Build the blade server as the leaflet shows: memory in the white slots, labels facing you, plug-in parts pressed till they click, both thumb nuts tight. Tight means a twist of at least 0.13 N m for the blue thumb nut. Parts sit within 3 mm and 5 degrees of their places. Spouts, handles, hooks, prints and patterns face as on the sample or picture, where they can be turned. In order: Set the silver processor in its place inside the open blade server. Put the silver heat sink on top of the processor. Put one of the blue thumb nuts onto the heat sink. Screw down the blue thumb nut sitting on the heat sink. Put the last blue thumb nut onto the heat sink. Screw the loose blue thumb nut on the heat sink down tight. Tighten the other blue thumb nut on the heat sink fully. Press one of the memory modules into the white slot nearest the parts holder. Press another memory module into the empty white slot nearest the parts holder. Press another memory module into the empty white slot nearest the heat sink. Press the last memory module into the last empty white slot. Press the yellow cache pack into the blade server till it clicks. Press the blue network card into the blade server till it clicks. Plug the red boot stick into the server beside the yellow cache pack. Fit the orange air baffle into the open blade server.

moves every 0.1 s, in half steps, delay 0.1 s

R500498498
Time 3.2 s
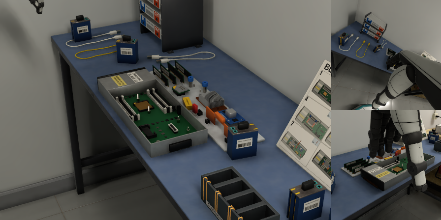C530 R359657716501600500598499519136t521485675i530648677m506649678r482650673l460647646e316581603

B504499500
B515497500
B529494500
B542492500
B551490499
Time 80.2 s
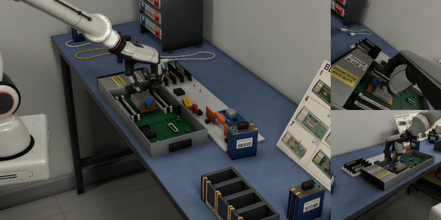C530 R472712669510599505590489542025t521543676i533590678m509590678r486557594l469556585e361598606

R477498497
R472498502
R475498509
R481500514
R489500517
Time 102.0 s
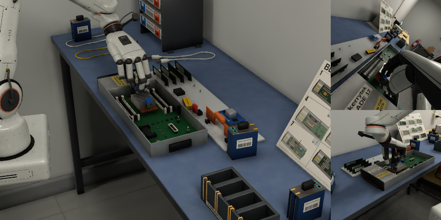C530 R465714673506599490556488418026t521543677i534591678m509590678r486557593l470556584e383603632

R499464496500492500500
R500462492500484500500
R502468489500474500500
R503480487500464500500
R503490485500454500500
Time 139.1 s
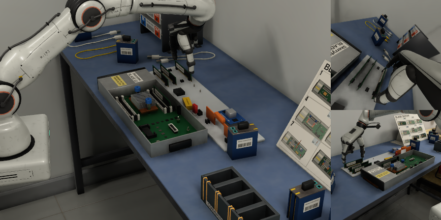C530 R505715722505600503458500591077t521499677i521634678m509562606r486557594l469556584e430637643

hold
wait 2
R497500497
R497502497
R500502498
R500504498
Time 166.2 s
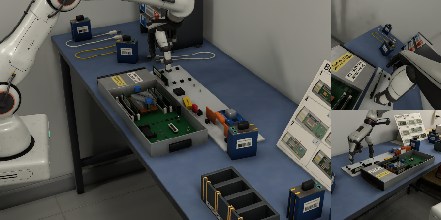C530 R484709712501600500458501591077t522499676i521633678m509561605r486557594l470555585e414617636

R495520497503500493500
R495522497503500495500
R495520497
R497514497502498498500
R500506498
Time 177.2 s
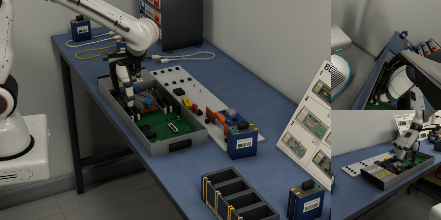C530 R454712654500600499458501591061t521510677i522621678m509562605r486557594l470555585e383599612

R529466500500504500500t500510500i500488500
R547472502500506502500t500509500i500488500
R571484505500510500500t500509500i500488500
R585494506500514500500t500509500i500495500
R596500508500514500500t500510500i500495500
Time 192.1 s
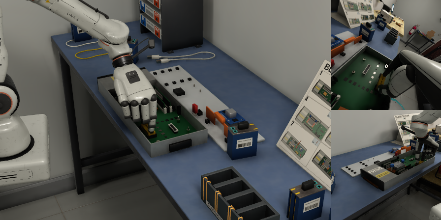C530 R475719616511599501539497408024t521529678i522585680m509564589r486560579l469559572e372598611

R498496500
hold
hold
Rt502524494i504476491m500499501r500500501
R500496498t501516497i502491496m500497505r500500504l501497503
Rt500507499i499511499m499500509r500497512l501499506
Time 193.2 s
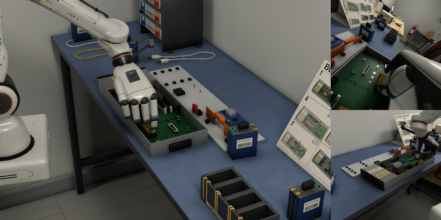C530 R475718616511599501539496408031t521529677i521601678m509562600r486558591l469556581e372598611

R502484498t500508499i500498500m500500503r500499502l501500502
R508472500t500509499m500500503r500499502l500500502
R519468504t500501500m500500503
R539468512498500502500t500497500l500499502
R559474518
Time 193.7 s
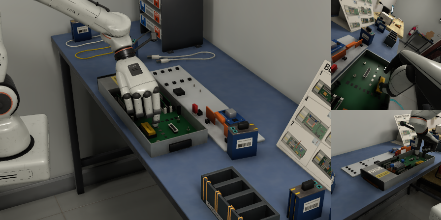C530 R478712617510599501539496408023t521537676i521600678m509561605r486557594l469556584e371598611

R579480524499498504500
R592488527l501500500
R599490532500498502500
R597492530500498502500
R598490530498498502500
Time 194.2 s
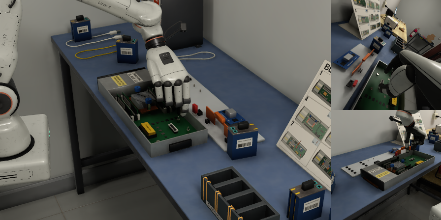C530 R501708625506600500540497409025t521534676i521600678m509561605r486557594l470555585e389601618

R598490530498498502500
R601490532500498502500
R595492531
R590494530500498500500
R581498526500498500500
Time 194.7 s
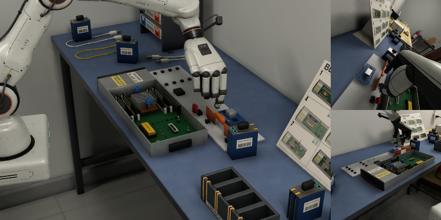C530 R528706633502600499541498409025t521534676i521600678m509561605r486557594l470555585e413613626

R563506517500498500500
R543510511
R522510506502500498500
R506506501
R500504498
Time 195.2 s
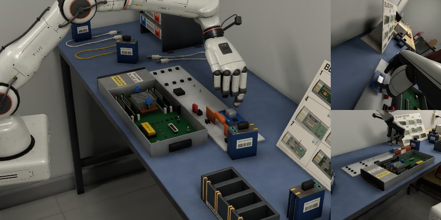C530 R541708638500600498542498409025t521534676i521600678m509561605r486557594l470555585e426626631

hold
hold
R499502496
R499508494
R500514492
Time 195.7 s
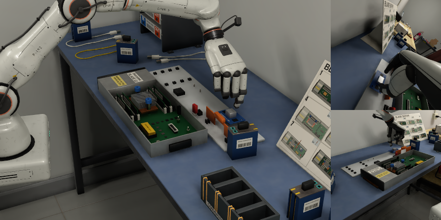C530 R541709637501600499542498409025t521534676i521600678m509561605r486557594l470555585e426626631

R500520492
R500526492
R498528492500502500500
R499526494
R500522498
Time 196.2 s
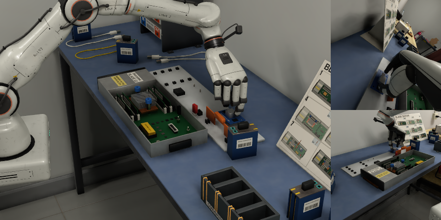C530 R541717635501600499541499409025t521534676i521600678m509561605r486557594l470555585e428628631

R498512498
R498506498
hold
hold
hold
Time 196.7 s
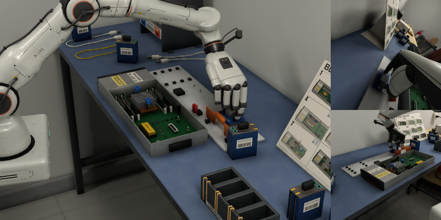C530 R542719635501600499541498409025t521534676i521600678m509561605r486557594l470555585e428628631

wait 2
Rt500504500i500495500
hold
Ri500495500
Rt500503500i500495500
Ri500495500
Rt500503500i500495500
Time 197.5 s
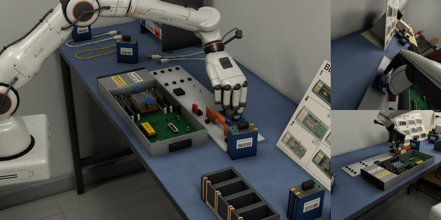C530 R542719635501600499541498409017t521539676i522593678m509561605r486557594l470555585e428628631

Rt500503500i500495500
Rt500503500i500495500
Rt500504500i500497500
Rt500504499i500495498m500500499r500500499l500500499
Rt500509498i501490497m500500496r500500496l500500497
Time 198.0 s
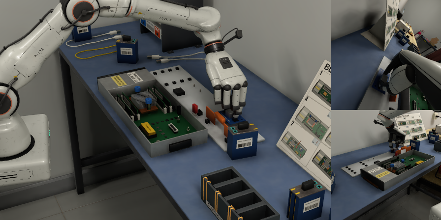C530 R542719635501600499541498409012t522541677i522588678m509562605r486557594l470555585e428628631

Rt501514496i502485495m500499495l501500496
Rm500500495r500500496l501501496
Rt501515496i502486496m500500495r500500496l501501496
Rm500500496r500500496l501501496
Rm500500496r500501496
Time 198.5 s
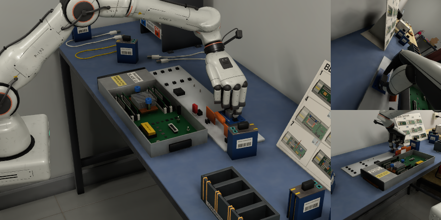C530 R542719635501600499541498409011t521542676i522587678m509562598r486557588l470556579e428628631

Rm500500496r500501496l500501497
R498494498m500500496r499501496l500501497
R498486498m500500496r499501496l500501497
R498474498m500501496l500501498
R500460498
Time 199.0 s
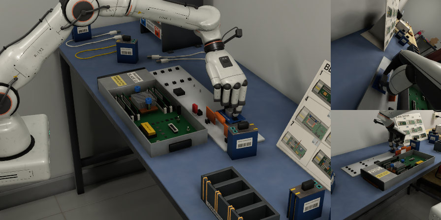C530 R541717635501600499541498409011t521542676i522587678m509562592r486558582l470558574e428628631

R493452497m500502498r500502498l500501499
R485448495
R467452491
R446464485r499502499
R426478477
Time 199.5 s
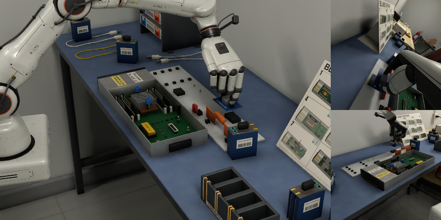C530 R537705634501600499541498409012t521542676i522587678m509564589r486560580l469559573e423622629

R408488473
R400494470
R398496471
R404502472
R414508473
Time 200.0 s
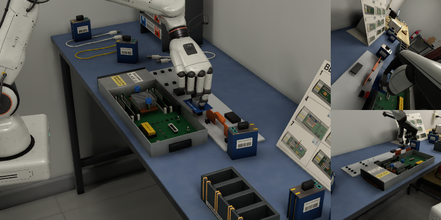C530 R512703627502600499541498409012t521542676i522587678m509564589r485561579l469559572e402607622

R434518479
R454530485
R476538491
R491540496
R498532498
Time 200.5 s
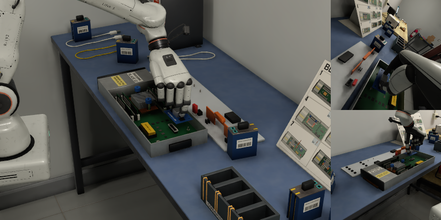C530 R499711623501600499541498409012t521542676i522587678m509564589r485561579l469559572e392602619

R498522500
R498512498
hold
hold
hold
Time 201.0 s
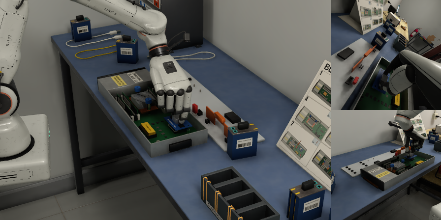C530 R498716623501600499541498409012t521542676i522587678m509564589r485561579l469559572e394603620

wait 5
R498498500
R498500500
R498502500
R498506498
R498508498
R500508498
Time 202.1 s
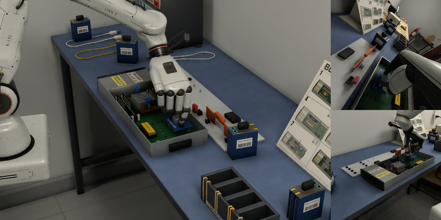C530 R498717623501600499541498409012t521542676i522587678m509564589r485561579l469559572e395603620

R498506498500502500500
R498502498
hold
hold
R498502498
R498506498
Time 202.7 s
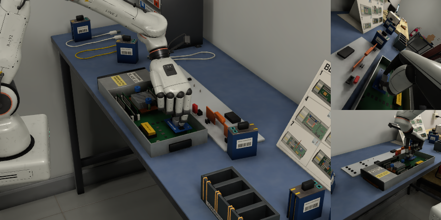C530 R498718623501600498541498409012t521542676i522587678m509564589r485561579l469559572e396604620

R498510498
R498512498
R498516498
R498518498
hold
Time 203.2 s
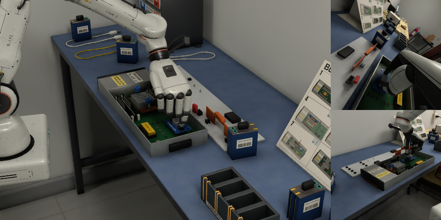C530 R499719623502600499541498409012t521542676i522587678m509564589r485561579l469559572e396604621

hold
R498520498
R498522498
R498524498
hold
R496524499
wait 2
R498526498
R498528498
R498530498
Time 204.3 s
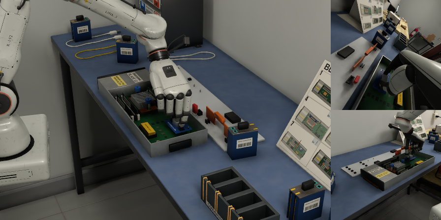C530 R499719623502600499540498409012t521542676i522587678m509564589r485561579l469559572e396604621

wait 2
R498528498
R498526498
R498520500
R498512500
R498506500
R498500500
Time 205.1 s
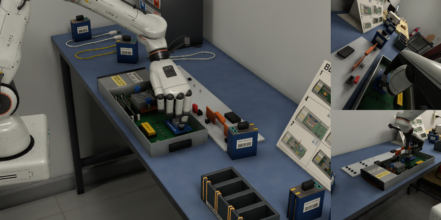C530 R499719623501600498540498409012t521542676i522587678m509564589r485561579l469559572e396604621

R498498500
R498496498
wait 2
Rt500507499i501492498
Rt499500500i500499500
Rt500499500i500501500
Rt500499500i500501500
Rt500498500i500502500
Rt500497500i499502500
Rt500496500i499506500m500497504r500498505l501498503
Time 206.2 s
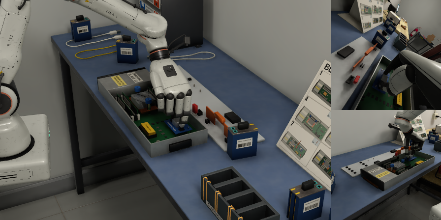C530 R498719623501600498541498409016t521539676i522590678m509564589r485561579l469559572e396604620

Rt501498500m500499505l501496505
Rm499499510r501496506l501498507
Rm499501507r500498507l500499504
Rm500500504r500499506l501500503
Rm500500503r500501505l501500502
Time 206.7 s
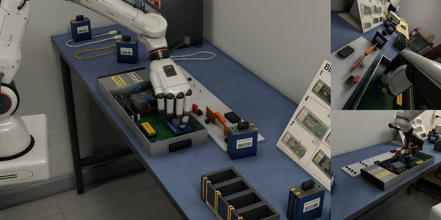C530 R498719623501600498541498409021t522537676i521597679m509562599r486557587l469556579e396604620

Rm500500503r500500503l501500502
Rm500500503r500500503l500500503
Rm500500503
R500494500t500505500i501492499m500500504l500500502
R500488500t500511500
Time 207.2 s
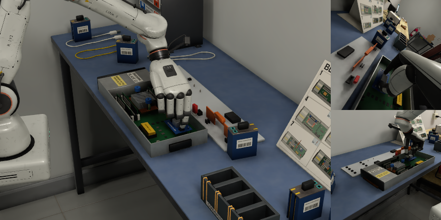C530 R498719623501600498541498409019t522538676i521595678m509562604r486557594l469556584e396604620

R498476500500498500500l501500501
R498466498500496500500t500499500i500496500
R502460500500492498500t500502499
R503464503500486498500t500506498i500493498m500500497r500501497l500500498
R504474509500478500500t501509498i501493498m500499495r500500496l500500496
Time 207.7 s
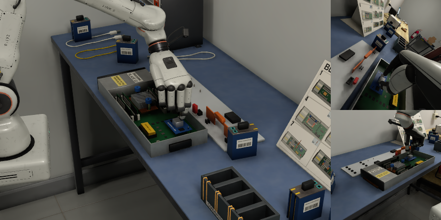C530 R499711624501600498545498411009t522544676i522587678m509562605r486557594l470556584e393602619

R504484511500470500500t500502501i500499501m500500501r500500501l500500501
R504492511500466500500t500499501i500501501m499500502r500500502l501500502
R505496513500464498500t500505499i501494499m500500499r500501498l501500499
R507496513500464498500t499500500i500501500m500500501r500500501l500500501
R507496513502464498500t499498501m500500502
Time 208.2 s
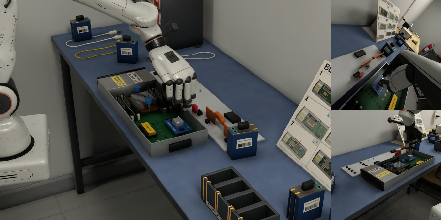C530 R501708627501600497569497428000t522551675i523580677m509562603r486558591l470556583e386600617

R507496513502464498500l500500502
R507496513502464498500
R507496513500464498500
R507496513500464498500
R507494513502464498500
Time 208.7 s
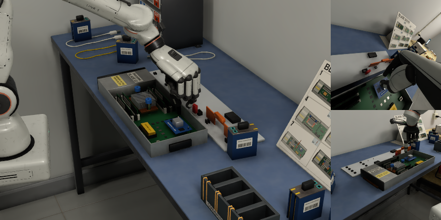C530 R503708631503600497590496456004t521548677i523584678m509562606r486557594l470556585e382599614

R504496511502464498500
R506496511502462498500
R507496513502464500500
R507496513502464500500
R506496511502464498500
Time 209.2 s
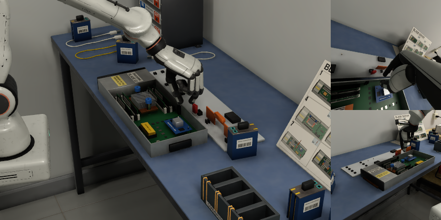C530 R505707635503600498599497490004t521548677i523584678m509562606r486557594l470556585e380599612

R506494509503468497500
R506494509504470499500
R508496510502470500500
R508496510502468498500
R506498509502470498500
